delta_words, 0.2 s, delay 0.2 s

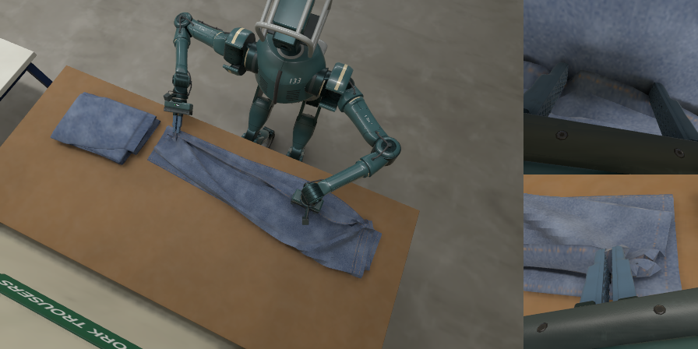R -368 1120 581, -15 49 -86, -99 -1 17, 5. L 177 1159 250, 0 100 0, -91 0 42, 88. Base. Camera 1181, 0 95 32, 100 0 0

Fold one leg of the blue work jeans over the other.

R right 0 tipaway 0 open 1 L right 7 away 14 tipaway 0 B500500500
